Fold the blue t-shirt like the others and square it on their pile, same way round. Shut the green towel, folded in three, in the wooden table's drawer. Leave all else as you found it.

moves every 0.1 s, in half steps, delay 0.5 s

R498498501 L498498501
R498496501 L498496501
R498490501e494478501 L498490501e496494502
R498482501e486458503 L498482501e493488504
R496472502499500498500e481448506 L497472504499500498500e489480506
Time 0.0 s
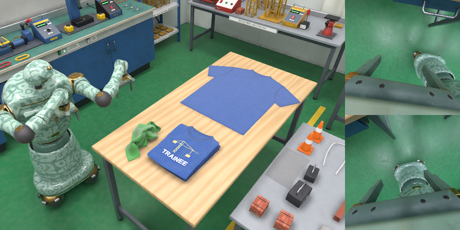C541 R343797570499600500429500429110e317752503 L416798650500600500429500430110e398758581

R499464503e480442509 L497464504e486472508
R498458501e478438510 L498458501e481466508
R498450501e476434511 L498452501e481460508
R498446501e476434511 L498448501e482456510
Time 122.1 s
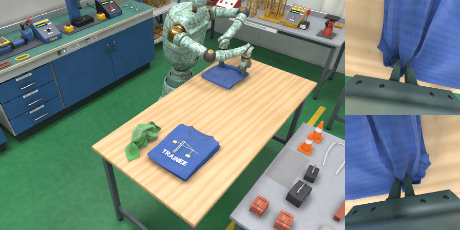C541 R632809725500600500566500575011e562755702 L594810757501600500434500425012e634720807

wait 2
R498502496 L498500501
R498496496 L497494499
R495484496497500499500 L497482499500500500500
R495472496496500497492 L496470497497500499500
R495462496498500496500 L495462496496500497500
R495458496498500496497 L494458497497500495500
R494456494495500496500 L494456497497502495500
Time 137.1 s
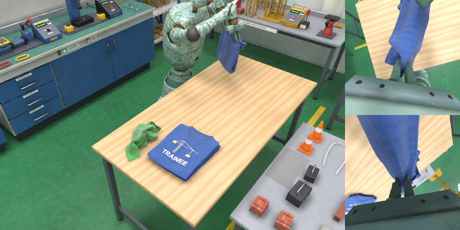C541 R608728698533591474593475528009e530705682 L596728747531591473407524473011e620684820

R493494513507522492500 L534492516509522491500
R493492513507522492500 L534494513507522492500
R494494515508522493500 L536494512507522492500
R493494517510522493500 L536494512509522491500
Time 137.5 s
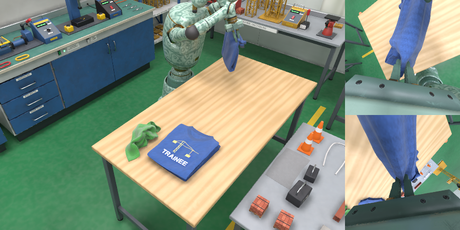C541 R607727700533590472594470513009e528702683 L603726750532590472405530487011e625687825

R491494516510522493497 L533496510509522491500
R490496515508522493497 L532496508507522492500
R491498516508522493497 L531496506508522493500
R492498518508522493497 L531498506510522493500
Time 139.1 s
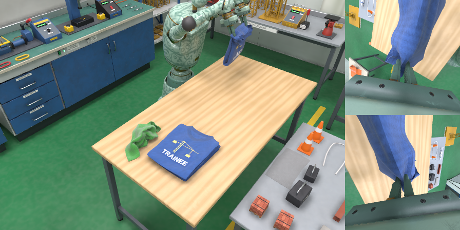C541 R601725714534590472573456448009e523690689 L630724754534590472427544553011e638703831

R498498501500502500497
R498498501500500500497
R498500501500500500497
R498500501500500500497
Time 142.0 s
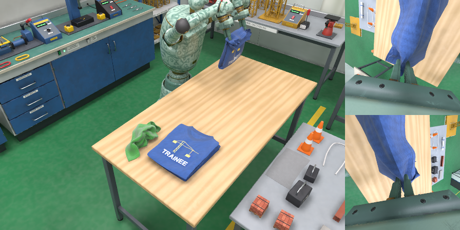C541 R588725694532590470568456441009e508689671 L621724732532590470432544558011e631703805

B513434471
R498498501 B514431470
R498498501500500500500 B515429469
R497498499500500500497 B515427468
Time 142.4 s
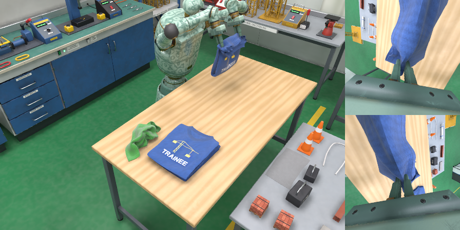C541 R568725664530590468564456436009e488689649 L604724699530590468437544563011e621703775

R498498501 B514426468
B515426469
B515428469
B515428469
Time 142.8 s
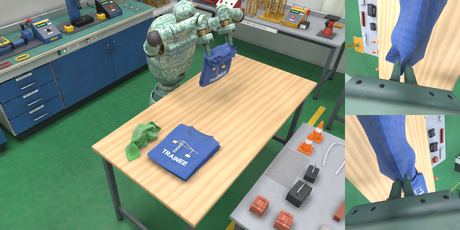C541 R547725636527590465558456431009e462689625 L585724669527590465442544568011e605703738

B514430469
L496498502500502500500 B514432470
R499498503500500500497 B513435471
B513437473
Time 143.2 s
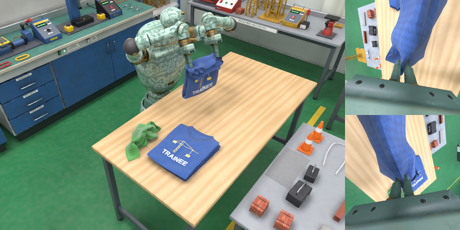C541 R517724605524590463552456426009e432689601 L558724633524590463448544573011e585703700

B512441475
B511445476
L500498504500500500492 B510450478
B510455481
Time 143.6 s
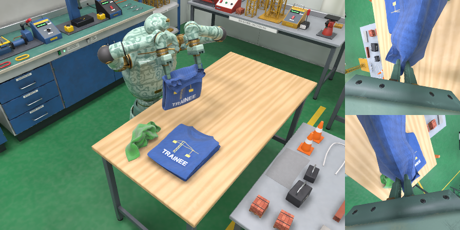C541 R486725577520590461545456422009e401689582 L529724602520590461455544578011e563704667

B509461483
B507467485
B506472488
B505478491
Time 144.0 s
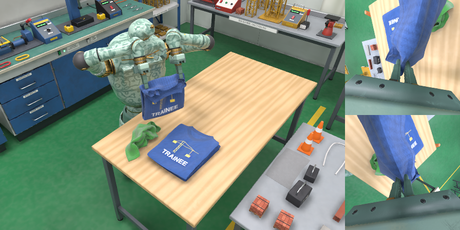C541 R455725555517590460539456419008e375689568 L501724576517590460462544581010e543704642

L501498502 B504484493
B502491495
hold
hold
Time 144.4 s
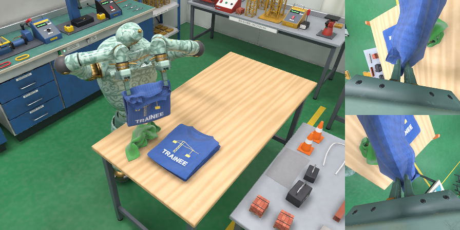C541 R440725545515590459535456417008e359689561 L486724564515590459465544583010e529704627

hold
R498498501
hold
hold
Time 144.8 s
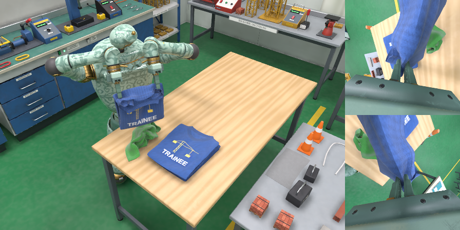C541 R433725540515590459534456416008e354689559 L479724559515590459467544583010e525704622

hold
hold
hold
hold
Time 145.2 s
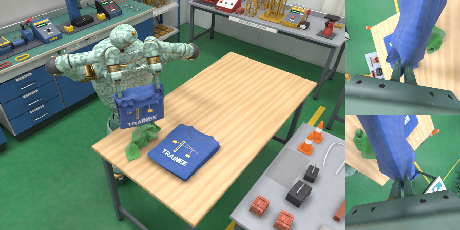C541 R433725541515590459534456417008e354689559 L479724559514590459466544583010e525704622

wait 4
B502499500
B506495500
B511491500
B515488500
B517487500
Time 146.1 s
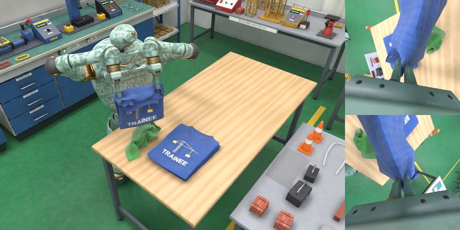C541 R433725541515590459534456417008e354689559 L479724559514590459466544583010e525704622

B516487500
B512490500
B507494500
hold
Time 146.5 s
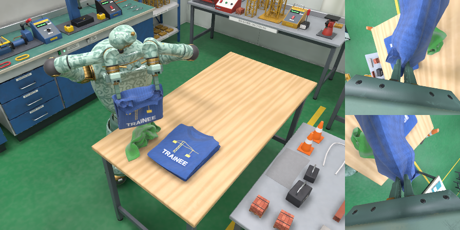C541 R432725536515590459534456417008e352689554 L478724554514590458467544583010e524704617

hold
hold
hold
hold
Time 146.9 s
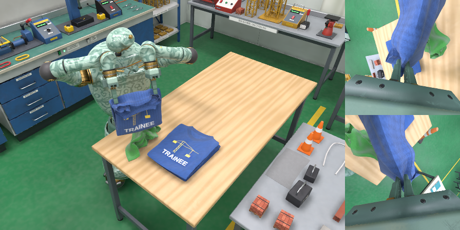C541 R430725528515590459534456417008e351689547 L476724547514590459467544583010e522704610

hold
hold
hold
hold
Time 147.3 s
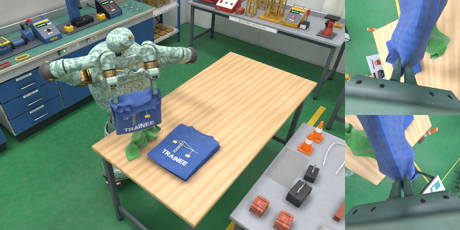C541 R430725529515590459534456417008e351689547 L477724547514590459467544583010e522704610

hold
hold
R502498499501502497500 L503500496499502498500
R505498497501504497500 L505500488498504496500
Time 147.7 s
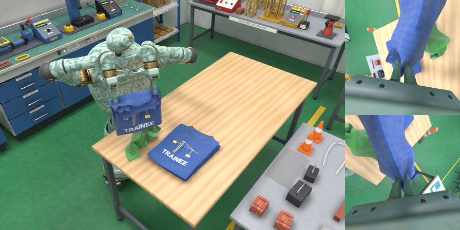C541 R430725529515590459534456417008e351689547 L477724547514590459466544583010e522704610

R509500491502508495500 L513502477495508496500
R511502487502512492500 L519502467494512494500
R515504485503514489500 L525504457493516490500
R516504484502516487500 L524504453492518489500
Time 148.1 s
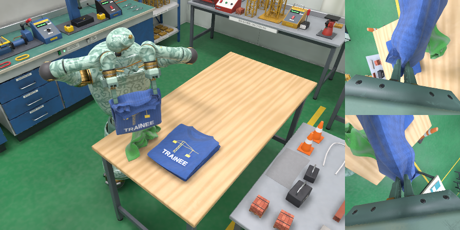C541 R430725529515590459533456416008e351689547 L477724547515590458467544583010e522704610

R518504483502516487500 L526504452492518489500
R518504483502518487500 L526504452491518487500
R518504483502518487500 L526504452491516487500e495550478
R518504483504516486500 L526504452491516487500
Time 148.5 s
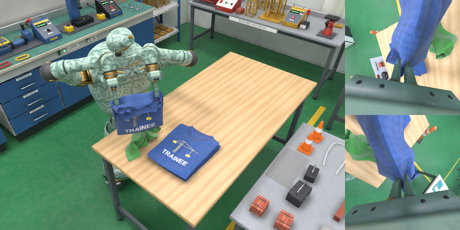C541 R433725526517590459523456413008e352690546 L481725539515587453477549584010e522709607

R519506485505516488497 L523506451491516487500
R520506487503518489500 L523506451491516487500
R520506487503518489500 L524506453491516487500
R522506486505516488500 L524506455492518486500
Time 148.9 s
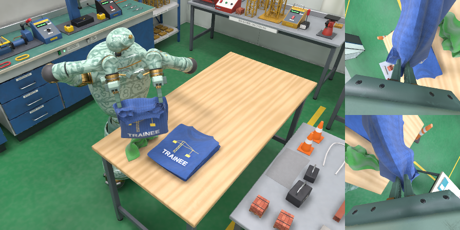C541 R437726522519589458510456411008e355691545 L486726529516583447490555583010e521718602

R522506486505516488500 L521506455492518486500
R523506488505518488500 L520506453491516484500
R523504488505518488500 L520506453490516485500
R524504489505518488500 L518504454492516486500
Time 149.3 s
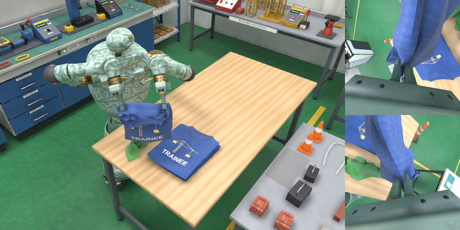C541 R441728519521589459495459409008e358692544 L491728519516579441505559580010e519726598

R526506488506518490500 L521504455492516486500
R526506488506518490500 L519504456491516484500
R526506488506518490500 L516506455491516484500
R526506488505516488500 L516506455491516484500
